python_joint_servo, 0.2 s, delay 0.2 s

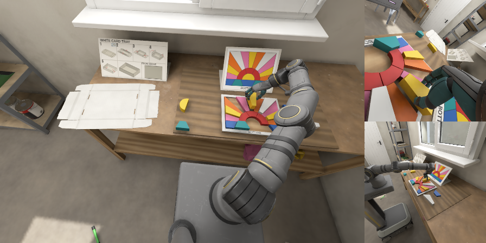R joints 41 76 45 35 -8 90 -109, 552 -154 72, 0 0 -100, 1 100 0, 30, tips 12 16 105, 17 58 106, 3 61 106. Torso joints 475. Base. Camera 7 165 691, 51 5 -86, 10 -100 0
arm.servo_j([0.708, 1.326, 0.778, 0.608, -0.147, 1.572, -1.906])
arm.gripper.move(0.030)
arm.move_thumb(0.012, 0.016, 0.105)
arm.move_index(0.017, 0.058, 0.106)
arm.move_middle(0.003, 0.061, 0.106)
torso.move(0.475)
base.move(0.000, 0.000, 0.000)

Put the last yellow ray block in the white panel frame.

arm.servo_j([0.726, 1.314, 0.778, 0.654, -0.152, 1.542, -1.922])
arm.gripper.move(0.016)
arm.move_thumb(0.012, 0.028, 0.102)
arm.move_index(0.017, 0.052, 0.104)
arm.move_middle(0.003, 0.056, 0.104)
